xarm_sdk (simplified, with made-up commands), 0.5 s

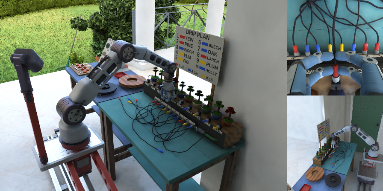R 295 -675 121, 0 -1 -100, 100 -5 0, 2, tips 19 -11 129, 18 8 129, -18 13 130, -18 -12 129. Base. Camera -831 299 915, 73 -50 -46, -56 -83 0
arm.set_servo_cartesian([294.6, -675.2, 121.0, -180.0, 0.3, 87.0])
arm.set_gripper_position(16)
arm.move_thumb(18.5, -10.7, 129.1)
arm.move_index(18.4, 7.7, 129.2)
arm.move_middle(-18.4, 12.6, 129.6)
arm.move_ring(-18.4, -11.8, 129.3)
base.move(0.0, 0.0, 0.0)

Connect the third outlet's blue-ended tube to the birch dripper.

arm.set_servo_cartesian([294.5, -673.6, 122.5, -180.0, 0.4, 87.1])
arm.set_gripper_position(146)
arm.move_thumb(18.5, -19.3, 130.4)
arm.move_index(18.4, 18.5, 130.9)
arm.move_middle(-18.4, 19.1, 131.1)
arm.move_ring(-18.4, -19.3, 130.4)
